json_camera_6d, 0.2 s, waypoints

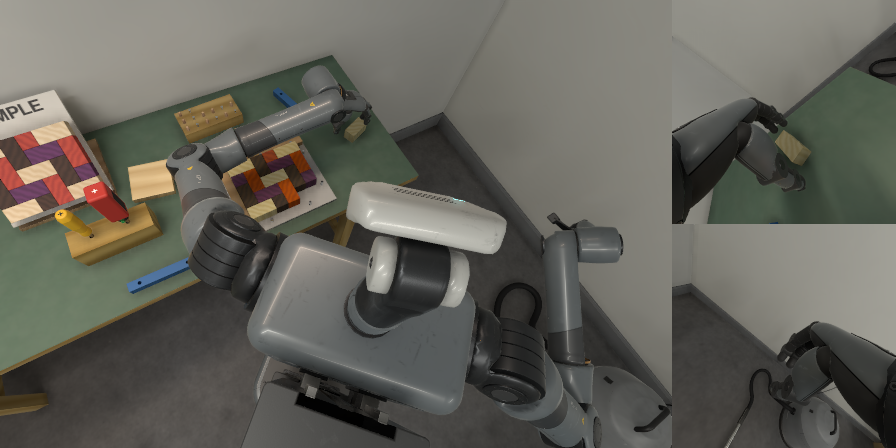R 589 50 904, -7 38 92, 82 -50 27, 33, tips 17 22 123, 26 72 124, 6 71 125, -13 40 67. L 44 -299 1029, -8 34 94, -87 43 -23, 81, tips 16 2 124, 28 -96 125, 6 -95 125, -13 -40 67. Base. Camera 905, 10 -40 -91
{"right": {"position": [0.589, 0.050, 0.904], "rotation": [-0.562, -0.780, 0.276, 0.824, -0.498, 0.271], "gripper": 0.033, "thumb": [0.017, 0.022, 0.123], "index": [0.026, 0.072, 0.124], "middle": [0.006, 0.071, 0.125], "ring": [-0.013, 0.040, 0.067]}, "left": {"position": [0.044, -0.299, 1.029], "rotation": [0.485, 0.836, -0.257, -0.871, 0.434, -0.231], "gripper": 0.081, "thumb": [0.016, 0.002, 0.124], "index": [0.028, -0.096, 0.125], "middle": [0.006, -0.095, 0.125], "ring": [-0.013, -0.040, 0.067]}, "base": [0.000, 0.000, 0.000]}

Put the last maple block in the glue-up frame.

{"right": {"position": [0.589, 0.050, 0.904], "rotation": [-0.564, -0.779, 0.275, 0.823, -0.499, 0.272], "gripper": 0.033, "thumb": [0.017, 0.022, 0.123], "index": [0.026, 0.071, 0.124], "middle": [0.006, 0.071, 0.124], "ring": [-0.013, 0.040, 0.067]}, "left": {"position": [0.062, -0.319, 1.054], "rotation": [0.714, 0.671, -0.200, -0.696, 0.649, -0.306], "gripper": 0.081, "thumb": [0.016, 0.001, 0.124], "index": [0.028, -0.096, 0.125], "middle": [0.006, -0.095, 0.125], "ring": [-0.013, -0.040, 0.067]}, "base": [0.000, 0.000, -0.001]}
